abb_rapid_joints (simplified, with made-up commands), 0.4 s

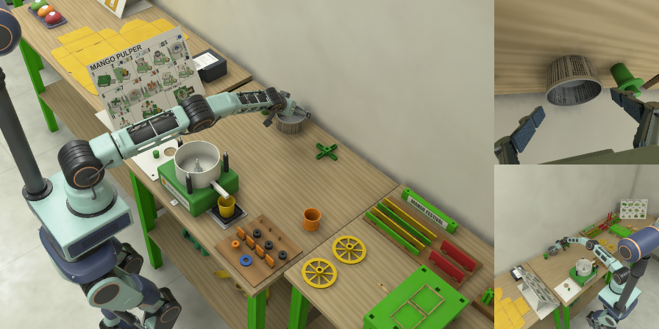R joints 12 81 26 41 2 22 140, 892 41 854, 65 27 -71, -39 92 0, 138. Torso joints 383. Base. Camera -288 -1111 2264, 44 53 -72, 77 -64 0
MoveAbsJ [11.5,80.7,25.7,40.5,1.8,22.2,139.9], v10, fine, tool0;
g_MoveTo 138.0;
Set_torso [383.2];
Set_base [0.0,0.0,0.0];

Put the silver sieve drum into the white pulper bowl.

MoveAbsJ [11.9,81.9,26.6,40.3,2.0,21.3,138.7], v30, fine, tool0;
g_MoveTo 98.0;
Set_base [-0.1,0.1,0.0];
